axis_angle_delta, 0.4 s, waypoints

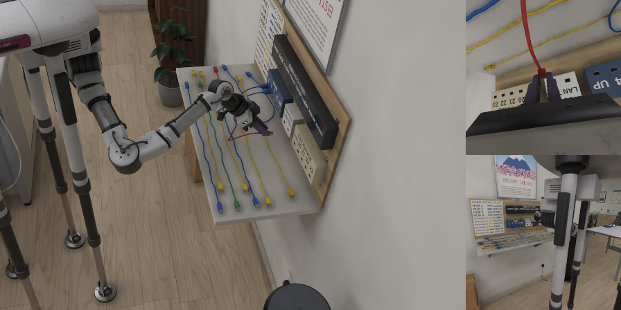R 686 -422 913, 59 -40 -70, 57 82 0, 14. Base. Camera -211 -1331 1988, 47 55 -69, 81 -58 8

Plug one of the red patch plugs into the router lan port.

position: 4.5 1.9 0.9; rotation: 0.03 0.00 1.00 12.0; gripper: 0.0
base: 0.0 0.0 0.0
